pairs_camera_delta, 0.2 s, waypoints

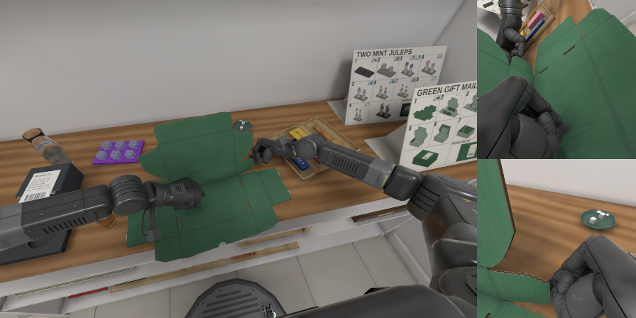R 50 6 728, -60 64 49, -36 -76 55, 0, tips 21 44 81, 17 48 125, 6 44 74, -10 40 66, -22 39 60. L -134 144 619, 8 50 86, -88 44 -18, 0, tips 21 -44 80, 18 -45 124, 6 -44 75, -10 -40 66, -22 -39 60. Base. Head -12 48. Camera 1384, 1 -64 -77

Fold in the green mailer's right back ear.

R: position x=-2 y=+15 z=-12 rotation rx=+0.0 ry=-3.8 rz=-0.7 thumb thumb_x=+0 thumb_y=+0 thumb_z=+0 index index_x=+0 index_y=+0 index_z=+0 middle middle_x=+0 middle_y=+0 middle_z=+0 ring ring_x=+0 ring_y=+0 ring_z=+0 little little_x=+0 little_y=+0 little_z=+0 | L: position x=-2 y=+9 z=+8 rotation rx=-0.7 ry=-0.6 rz=+0.2 thumb thumb_x=+0 thumb_y=+0 thumb_z=+1 index index_x=-2 index_y=-12 index_z=+3 middle middle_x=+0 middle_y=+0 middle_z=+0 ring ring_x=+0 ring_y=+0 ring_z=+0 little little_x=+0 little_y=+0 little_z=+0 | base forward=+0 left=+0 turn_left=+0.0
